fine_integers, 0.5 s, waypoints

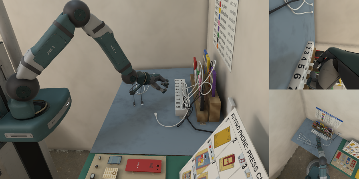R 594 345 71, 76 -8 -64, 23 96 15, 4, tips 18 33 106, 18 61 108, 7 43 74. Base. Camera 611 -655 606, -17 87 -46, 99 13 -11
59388,34508,7105,3431,22440,499,365,1759,3341,10635,1794,6106,10788,656,4308,7383,0,0,0

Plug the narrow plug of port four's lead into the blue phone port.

56289,26480,5154,10629,25433,1045,438,1756,3315,10663,1745,6079,10822,574,4298,7377,5,0,-3
